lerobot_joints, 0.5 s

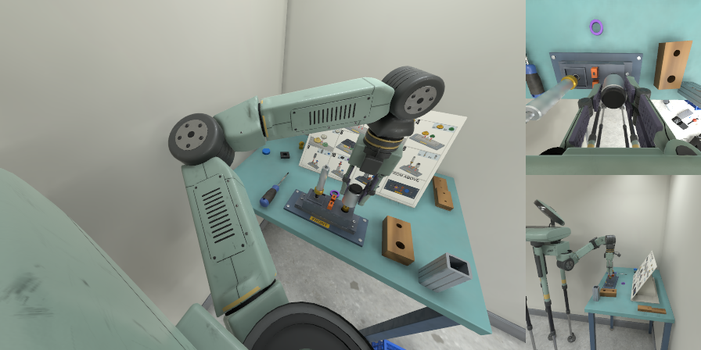R joints -64 109 67 115 62 102 -59, 613 9 142, 0 0 -100, 2 -100 0, 36. Torso joints 601. Base. Camera 226 45 486, 62 40 -68, 54 -84 0
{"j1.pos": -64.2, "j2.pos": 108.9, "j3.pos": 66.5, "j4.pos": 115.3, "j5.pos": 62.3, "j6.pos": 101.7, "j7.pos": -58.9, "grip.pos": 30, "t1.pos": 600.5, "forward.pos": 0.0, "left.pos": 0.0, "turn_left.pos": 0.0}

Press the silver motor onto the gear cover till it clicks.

{"j1.pos": -64.3, "j2.pos": 108.1, "j3.pos": 67.5, "j4.pos": 116.5, "j5.pos": 63.4, "j6.pos": 100.8, "j7.pos": -58.8, "grip.pos": 0, "t1.pos": 600.6, "forward.pos": 0.1, "left.pos": -0.1, "turn_left.pos": 0.0}
